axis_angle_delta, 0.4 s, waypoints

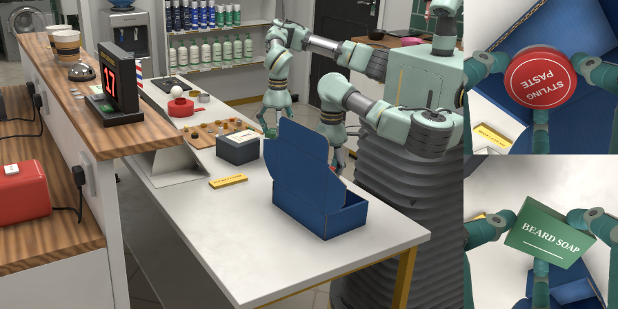R 430 -270 922, 0 1 -100, -57 82 0, 56, tips 0 -35 146, 31 18 146, -32 19 146. L 451 27 912, 0 0 -100, 8 100 0, 66, tips 0 41 146, 35 -20 147, -37 -21 146. Base. Camera 1263 981 1531, -43 -80 -42, -88 47 0

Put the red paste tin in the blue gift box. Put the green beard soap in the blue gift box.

right position: 0.0 0.0 0.0; rotation: 0.98 0.17 -0.08 0.1; gripper: 4.1; thumb: 0.0 0.5 -0.1; index: -1.4 -0.5 -0.4; middle: 1.3 -0.4 -0.4
left position: 2.7 -4.9 -5.3; rotation: -0.04 -0.01 1.00 8.4; gripper: 5.1; thumb: 0.0 -0.8 -0.1; index: -1.1 0.7 -0.2; middle: 1.2 0.7 -0.2
base: 0.0 0.0 0.0
